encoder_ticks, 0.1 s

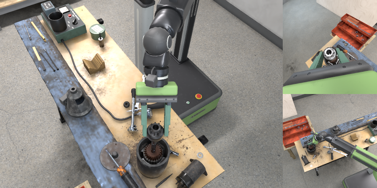R joints 54 173 15 -57 153, 586 -642 273, 50 -32 -81, -53 -85 1, 50. Torso joints 780. Camera 842 -859 916, -49 32 -81, 54 84 0
2662,173,2217,1404,3794,50,780

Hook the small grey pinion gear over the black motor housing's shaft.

2661,174,2215,1401,3796,40,753
